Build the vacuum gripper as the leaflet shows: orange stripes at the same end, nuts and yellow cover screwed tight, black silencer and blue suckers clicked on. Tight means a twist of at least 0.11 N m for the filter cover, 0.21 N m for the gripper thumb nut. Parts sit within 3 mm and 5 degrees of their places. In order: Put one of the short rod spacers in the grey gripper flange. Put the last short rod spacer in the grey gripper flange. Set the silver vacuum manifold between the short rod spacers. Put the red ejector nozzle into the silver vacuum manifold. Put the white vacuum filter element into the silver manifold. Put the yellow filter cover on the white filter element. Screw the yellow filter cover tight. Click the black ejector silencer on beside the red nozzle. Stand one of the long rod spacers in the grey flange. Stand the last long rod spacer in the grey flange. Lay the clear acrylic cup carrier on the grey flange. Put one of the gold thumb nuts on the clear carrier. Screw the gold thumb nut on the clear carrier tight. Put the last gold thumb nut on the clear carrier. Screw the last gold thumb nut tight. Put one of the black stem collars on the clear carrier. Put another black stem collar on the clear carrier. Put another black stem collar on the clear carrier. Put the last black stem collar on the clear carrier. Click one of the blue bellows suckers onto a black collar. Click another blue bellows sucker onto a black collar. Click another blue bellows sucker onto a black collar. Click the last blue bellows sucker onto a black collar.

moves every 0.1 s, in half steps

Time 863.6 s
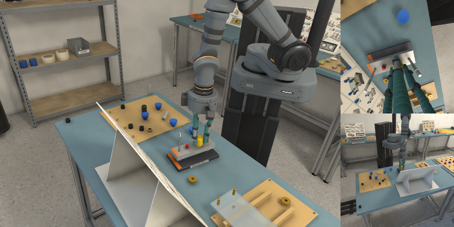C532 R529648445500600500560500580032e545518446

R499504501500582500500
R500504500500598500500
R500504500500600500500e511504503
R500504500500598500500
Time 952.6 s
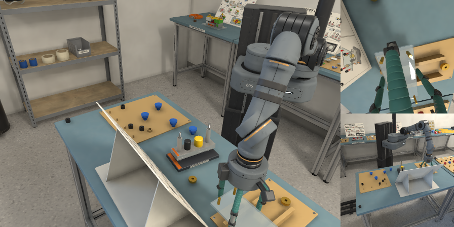C532 R550661377500600500543500590117e573540405

R497466514500510500500
R492456527500522500500
R491454539499532499500
R490458551500536497500
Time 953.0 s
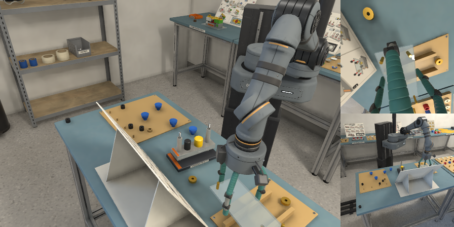C532 R549653382499600499556501583117e573533410

R489464555501538499500
R489468558501538499500
R489470558501536499500
R487468559500536500500
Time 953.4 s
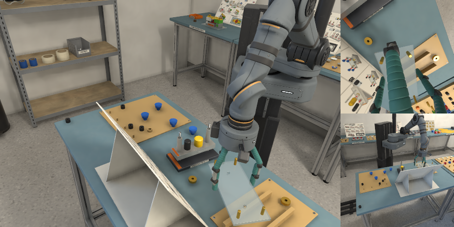C532 R546645396500600500579500561117e573525419

R487468559501536501500
R487470559501538499500
R489470558501538499500
R486470558500536500500
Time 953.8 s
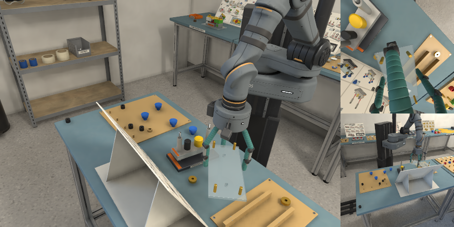C532 R544638409500600500594500535117e574518429

R487470559500536500500
R487470559501538499500
R486470558501538499500
R486470558501536499500
